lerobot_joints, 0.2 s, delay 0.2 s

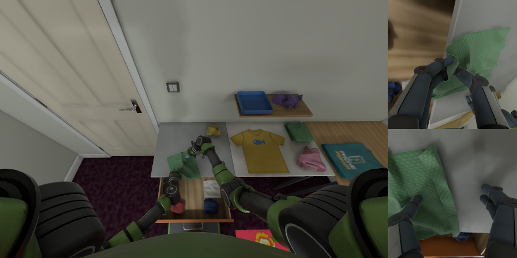R joints -21 13 66 38 -77 89, 490 -6 818, 2 -6 -100, 24 -97 6, 112, tips 0 -67 145, 12 61 147, -12 62 147. L joints -42 -28 101 -67 -45 -87, 357 109 837, 38 -4 -93, 91 18 36, 0, tips 0 0 144, 12 -5 147, -12 -4 147. Torso joints 763. Base. Head 0 55. Camera 104 1 1758, 57 0 -82, 0 -100 0
{"right_j1.pos": -20.5, "right_j2.pos": 13.1, "right_j3.pos": 65.9, "right_j4.pos": 37.5, "right_j5.pos": -77.1, "right_j6.pos": 88.6, "right_grip.pos": 88, "right_thumb_x.pos": 0.0, "right_thumb_y.pos": -67.2, "right_thumb_z.pos": 144.6, "right_index_x.pos": 11.5, "right_index_y.pos": 61.4, "right_index_z.pos": 146.5, "right_middle_x.pos": -11.5, "right_middle_y.pos": 61.5, "right_middle_z.pos": 146.7, "left_j1.pos": -42.1, "left_j2.pos": -28.2, "left_j3.pos": 100.8, "left_j4.pos": -67.0, "left_j5.pos": -44.7, "left_j6.pos": -86.6, "left_grip.pos": 0, "left_thumb_x.pos": 0.0, "left_thumb_y.pos": 0.1, "left_thumb_z.pos": 144.2, "left_index_x.pos": 11.5, "left_index_y.pos": -5.4, "left_index_z.pos": 147.1, "left_middle_x.pos": -11.5, "left_middle_y.pos": -4.4, "left_middle_z.pos": 146.6, "t1.pos": 762.5, "forward.pos": 0.0, "left.pos": 0.0, "turn_left.pos": 0.0, "pan.pos": -0.1, "tilt.pos": 55.0}

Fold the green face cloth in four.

{"right_j1.pos": -19.3, "right_j2.pos": 13.0, "right_j3.pos": 65.8, "right_j4.pos": 37.9, "right_j5.pos": -77.6, "right_j6.pos": 87.3, "right_grip.pos": 84, "right_thumb_x.pos": 0.0, "right_thumb_y.pos": -61.9, "right_thumb_z.pos": 145.6, "right_index_x.pos": 11.5, "right_index_y.pos": 62.1, "right_index_z.pos": 146.3, "right_middle_x.pos": -11.5, "right_middle_y.pos": 61.7, "right_middle_z.pos": 146.5, "left_j1.pos": -42.0, "left_j2.pos": -28.2, "left_j3.pos": 100.8, "left_j4.pos": -66.9, "left_j5.pos": -44.5, "left_j6.pos": -86.7, "left_grip.pos": 0, "left_thumb_x.pos": 0.0, "left_thumb_y.pos": -27.7, "left_thumb_z.pos": 124.4, "left_index_x.pos": 11.5, "left_index_y.pos": 20.6, "left_index_z.pos": 131.9, "left_middle_x.pos": -11.5, "left_middle_y.pos": 19.8, "left_middle_z.pos": 132.5, "t1.pos": 762.4, "forward.pos": -0.1, "left.pos": 0.0, "turn_left.pos": 0.0, "pan.pos": -0.1, "tilt.pos": 55.0}
